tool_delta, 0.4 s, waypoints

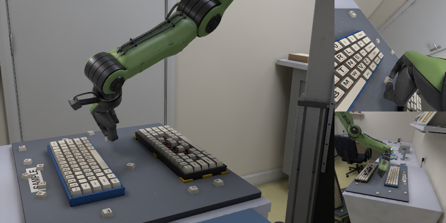R -140 317 854, 25 95 16, -47 -3 88, 3, tips 18 32 107, 19 58 109, 7 43 69, -10 41 61. Base. Camera 364, 0 28 96, 100 -1 0

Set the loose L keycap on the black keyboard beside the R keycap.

R513537494486506451497t500502499i501496498m500500500r500500500
